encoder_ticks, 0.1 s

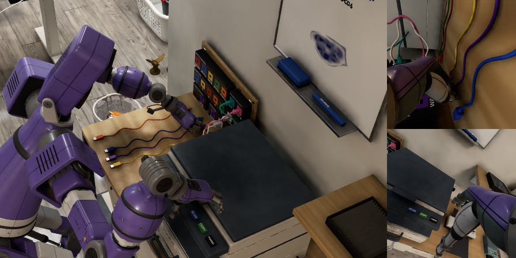R joints 63 87 30 99 -89 115 -172, 340 -481 459, 0 0 -100, 100 0 0, 96, tips 15 -12 123, 21 106 124, 4 106 125, -13 107 122. L joints 87 47 -78 77 98 -19 -91, 658 194 13, 70 7 -71, -10 100 0, 3, tips 15 -35 125, 15 -61 126, 7 -43 74, -10 -40 66. Torso joints 363. Base. Camera -61 -1308 1675, 30 64 -71, 92 -38 4
2759,3042,2392,3172,1037,3354,94,96,15,-12,123,21,106,124,4,106,125,-13,107,122,3041,2581,1157,2924,3161,1835,1012,3,15,-35,125,15,-61,126,7,-43,74,-10,-40,66,363,0,0,2048

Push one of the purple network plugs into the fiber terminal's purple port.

2759,3042,2392,3172,1037,3354,94,96,15,-12,123,21,106,124,4,106,125,-13,107,122,3041,2581,1157,2924,3162,1835,1011,0,18,-64,112,21,-33,112,7,-43,71,-10,-41,63,363,0,0,2048
